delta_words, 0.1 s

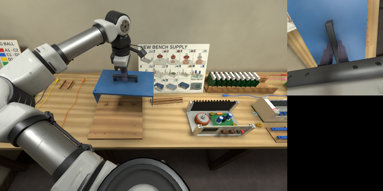R -85 371 449, -1 100 0, -7 0 -100, 14. Base. Head 0 48. Camera 609, 0 74 67, 100 0 0

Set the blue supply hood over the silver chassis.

R right 53 up 8 near 29 tipaway 0 close 14 B500500500
